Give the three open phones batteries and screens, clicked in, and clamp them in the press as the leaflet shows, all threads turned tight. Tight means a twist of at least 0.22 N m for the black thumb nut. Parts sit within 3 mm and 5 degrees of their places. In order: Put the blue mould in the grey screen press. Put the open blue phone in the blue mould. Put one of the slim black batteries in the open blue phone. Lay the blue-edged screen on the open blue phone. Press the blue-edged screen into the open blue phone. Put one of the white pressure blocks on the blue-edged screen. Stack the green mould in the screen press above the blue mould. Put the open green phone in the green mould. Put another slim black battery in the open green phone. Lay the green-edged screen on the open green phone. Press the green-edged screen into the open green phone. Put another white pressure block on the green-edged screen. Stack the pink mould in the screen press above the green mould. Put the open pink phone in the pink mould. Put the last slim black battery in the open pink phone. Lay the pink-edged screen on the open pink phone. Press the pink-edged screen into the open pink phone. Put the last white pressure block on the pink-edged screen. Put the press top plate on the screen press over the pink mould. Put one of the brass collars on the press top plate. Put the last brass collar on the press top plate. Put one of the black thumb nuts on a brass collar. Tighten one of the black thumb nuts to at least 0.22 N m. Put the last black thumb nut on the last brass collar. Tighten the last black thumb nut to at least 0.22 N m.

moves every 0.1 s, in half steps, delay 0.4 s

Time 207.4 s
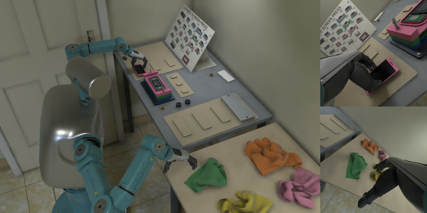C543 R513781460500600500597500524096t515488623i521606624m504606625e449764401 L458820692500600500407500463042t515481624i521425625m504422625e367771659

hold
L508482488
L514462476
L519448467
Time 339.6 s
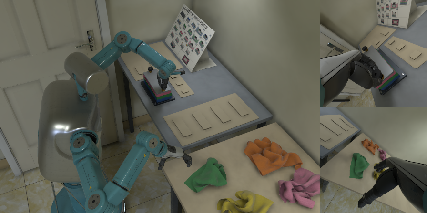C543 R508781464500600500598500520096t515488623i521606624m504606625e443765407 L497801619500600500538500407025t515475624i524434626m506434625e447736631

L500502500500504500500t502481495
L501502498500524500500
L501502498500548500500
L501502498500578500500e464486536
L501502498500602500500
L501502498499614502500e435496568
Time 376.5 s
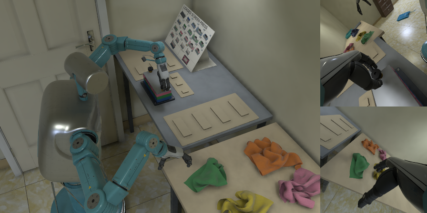C543 R508781464500600500598500520096t515488623i521606624m504606625e443764407 L497802619499600501448499586037t515479624i524427625m506427625e421759663

L501498498500402500500e525466481
L500498500501398498500
L502498501501392498500
L502500501500390500500e576460446
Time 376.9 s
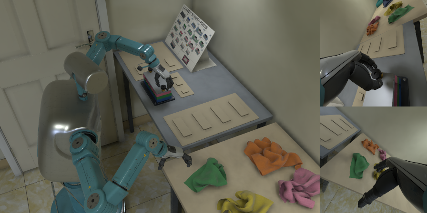C543 R508781464500600500598500520096t515488623i521606624m504606625e442764407 L497802619499600500403499525039t515480624i524426625m506426625e414754665

L502500501500388500500
L500500500500388500500
L500502500502390501500e579482426
L498502499501390503500e569474420
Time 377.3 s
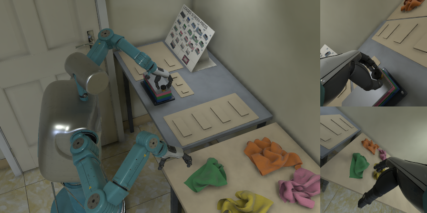C543 R508781464500600500598500520096t515488623i521606624m504606625e443764407 L497802619500600500412500453039t515480624i524426625m506426625e425746657

L499500497501388503500e556470418
L499498497502396501500e545478427
L501498498502434501500
L500498500500476500500
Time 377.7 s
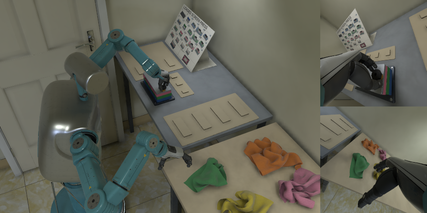C543 R508781464500600500598500520096t515488623i521606624m504606625e443764407 L498802619501600500473500404039t515480624i524426625m506426625e441741643

hold
hold
Lt501498501i500502500m500502501
Lt501492501i500508500m500507501
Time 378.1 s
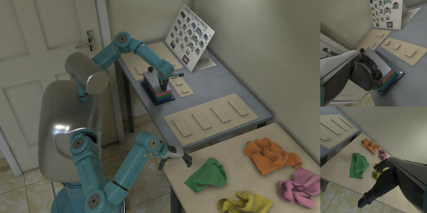C543 R508781463500600500598500520096t515488623i521606624m504606625e443764407 L497802619500600500532500405039t515480624i524426625m506426625e447739633

Lt500489500i500512500m500511500
Lt500488500i500512500m500512500
Lt500494498i500501499m500502498
Lt502479493i498506497m499507496
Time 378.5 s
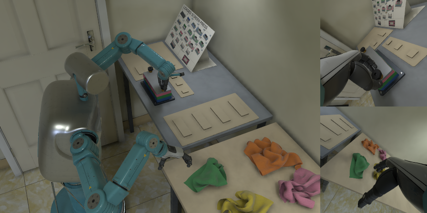C543 R508781464500600500598500520096t515488623i521606624m504606625e443764407 L497802619500600500532500405038t515480624i524426625m506427625e447739633

Lt504467487i497512495m499513493
L500500500t504466486i498515495m499515493
Lt504465485i498518494m500518492
L499500502500504500500t504466486m500517493
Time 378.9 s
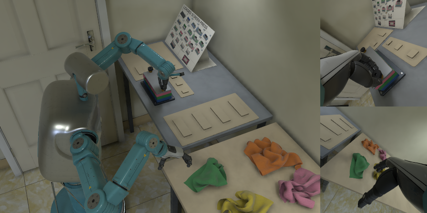C543 R508781464500600500598500520096t515488623i521606624m504606625e443764407 L497802619500600500532500405027t515475625i524434626m506433626e447738633

L499500502500508500500
L501500503500520500500
L501500503500538500500
L501500503500570500500
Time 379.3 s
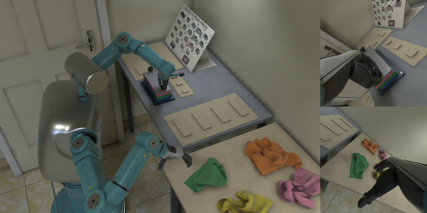C543 R508781463500600500598500520096t515488623i521606624m504606625e443764407 L497802618500600500531500405024t515472624i524433625m506433625e447739633

L501500503500598500500e446488556
L501500503500614500500
L501500503500618500500
L500500500500618500500e419526578
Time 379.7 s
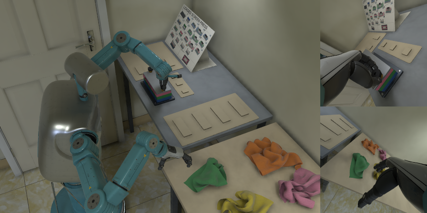C543 R508781463500600500598500520096t515488623i521606624m504606625e443764407 L497802618500600500511500401024t516473624i524433625m506434625e445738635

L500500500500616500500
L500500500498614499500e420542563
L500500500498610499500
L500500500498604499500
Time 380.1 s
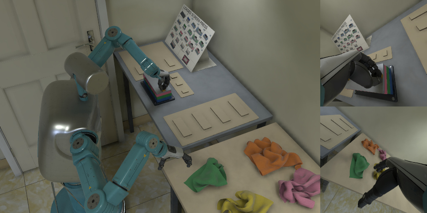C543 R508781463500600500598500520096t515488623i521606624m504606625e443764407 L497802619499600500435500424024t516473624i524433625m506434625e433738649

L500500500498596499500
L500500500498592499500t502465485
L501500498501590498500
Re500498500 L501500498501590498500e526546502
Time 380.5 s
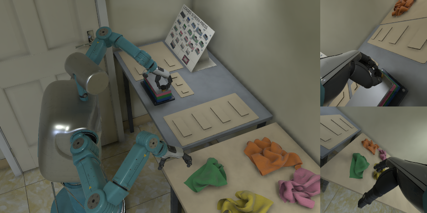C543 R508781464500600500598500520096t515488623i521606624m504606625e443765407 L497802619499600500400499494024t516472624i524433625m505434625e417746662

L500500500500596500500
L500502500500606500500
L501500498500612500500t499466486i497518494
L498500499500616500500
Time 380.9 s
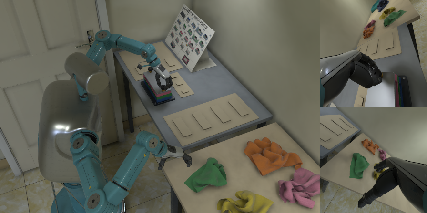C543 R508781464500600500598500520096t515488623i521606624m504606625e443764407 L497802619500600500418500557023t517472624i524433625m505434625e414754665

L498500499500618500500e596502436
L498500499500620500500t493467486m501515494
L496500498502594501500
L496500498502548501500t488468486i499519494
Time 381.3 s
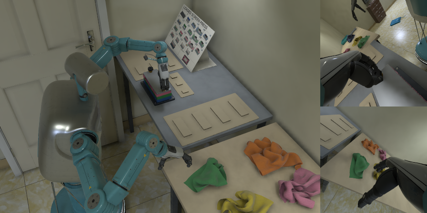C543 R508781464500600500598500520096t515488623i521606624m504606625e443764407 L498802619500600500479500598022t521471624i523433625m505435625e426761661

L497500501
Lt484467485i499518494m500511495
hold
L496500503503516499500t483467485
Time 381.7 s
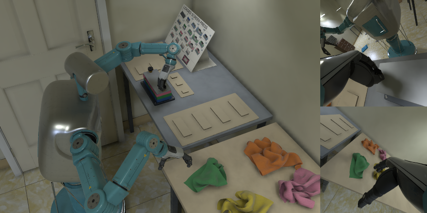C543 R509782463500600500598500520096t515488623i521606624m504606625e443764407 L498802618500600499550501587020t527471624i522434625m506437624e445762647

L496500503503540499500
L497500501502544501500t482467485m501512495
L497500501502526501500
hold
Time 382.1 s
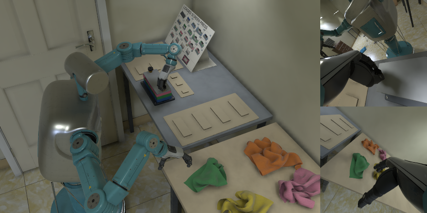C543 R508781464500600500598500520096t515488623i521606624m504606625e443764407 L498802618500600499551501586020t526470624i523433625m505437624e445762647

L497500501503506499500
Le501490498
hold
hold
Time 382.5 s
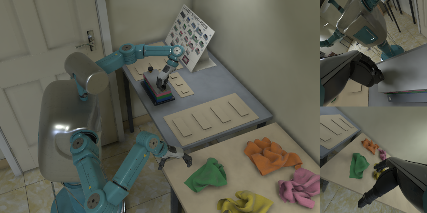C543 R508781464500600500598500520096t515488623i521606624m504606625e443764407 L498802618500600499567501574020t526470624i523434625m505437624e449762642

hold
Lt489483495i500509498m501506498
Lt500501500i500501500m500501500
Li500499500m500499500
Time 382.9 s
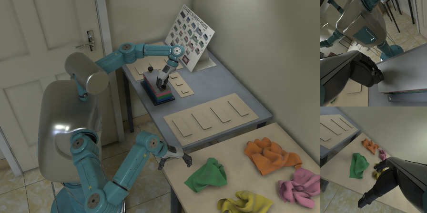C543 R508781464500600500598500520096t515488623i521606624m504606625e443764407 L498802618500600499568501573020t526471624i523434625m505437624e449761642

Lt499501500i500498500m500498500
Lt498501500i500498500m500497500
Lt498502500i500497500m500497500
Lt494510500i500492500m501491500
Lt490513500i500491500m501487500
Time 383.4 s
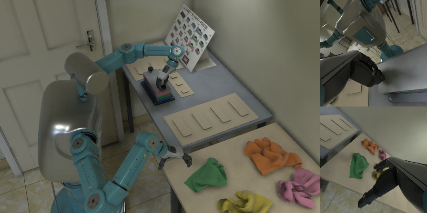C543 R508781463500600500598500520096t515488623i521606624m504606625e443764407 L497802618500600500569500573024t528473624i523432625m505436625e449761642

Lt492508500i500494500m501491500
Lt495503500i500499500m501497500
Lt497500500
hold
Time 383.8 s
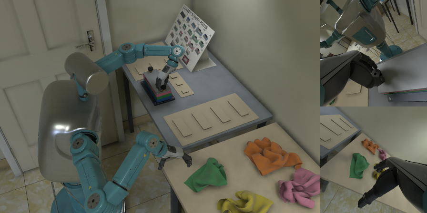C543 R508781464500600500598500520096t515488623i521606624m504606625e443764407 L497802619500600500569500572036t523479624i523426625m505428625e449761642

Li501500500
L500498500
L500488500
L500472500
L498460499
L494454499e496466496
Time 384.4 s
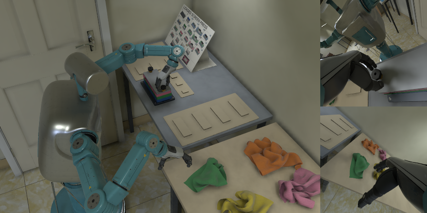C543 R508781464500600500598500520096t515488623i521606624m504606625e443764407 L497802619500600500569500572046t516484624i523423625m507422625e449761642

L486454497e487460503
L478456496e481466511
L471460495
L467462495
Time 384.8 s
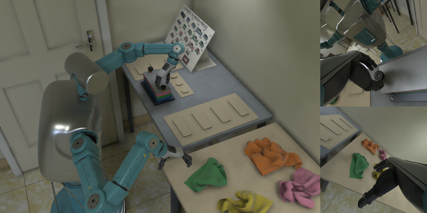C543 R508781464500600500598500520096t515488623i521606624m504606625e443764407 L497797619500600500569500572046t515484624i524423625m507422625e449759641

L463466493
L462468492
L470476494
hold
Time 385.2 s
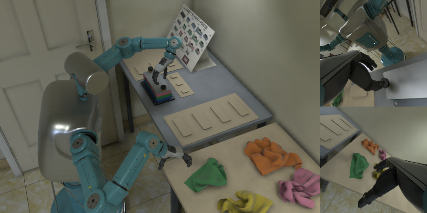C543 R508781464500600500598500520096t515488623i521606624m504606625e443764407 L492787618500600500569500572046t515484624i524423625m507422625e444751644

hold
L500502500
hold
hold
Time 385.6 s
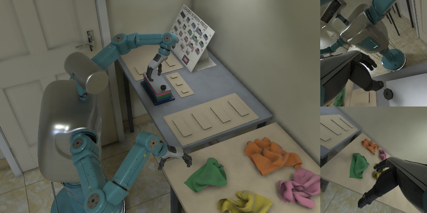C543 R508781464500600500598500520096t515488623i521606624m504606625e443764407 L485781616500600500569499572046t515484624i524423625m507422625e440749648

hold
hold
hold
hold
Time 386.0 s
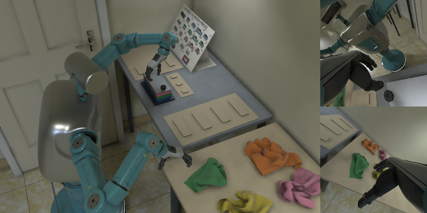C543 R508781464500600500598500520096t515488623i521606624m504606625e443764407 L485781616500600500569500572046t515484624i524423625m507422625e440749648

hold
hold
hold
hold
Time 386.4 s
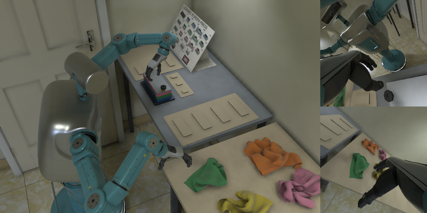C543 R508781464500600500598500520096t515488623i521606624m504606625e443764407 L485781616500600500569500572046t515484624i524423625m507422625e440749648

hold
hold
